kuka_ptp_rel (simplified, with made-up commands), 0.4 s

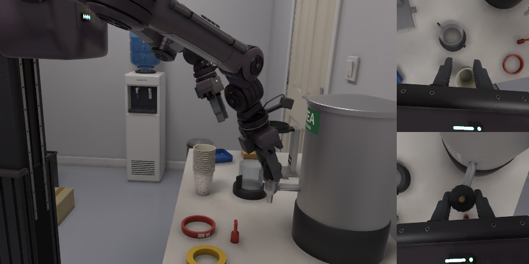R joints 78 26 -104 79 -46 -18 -68, 599 -61 178, 38 19 -91, 45 -89 0, 40. L joints 39 49 -48 120 -84 -46 -50, 458 167 253, 42 -7 -91, -16 -99 0, 36. Torso joints 901. Base. Camera 529 -835 475, -14 96 -26, 99 15 3

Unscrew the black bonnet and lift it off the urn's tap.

R: PTP_REL {A1 5.25, A2 -3.51, A3 -9.10, A4 -12.94, A5 3.58, A6 32.76, A7 -44.57}
R: GRIP(30.0)
L: PTP_REL {A1 -0.06, A2 0.11, A3 0.02, A4 0.24, A5 -0.04, A6 -0.02, A7 0.15}
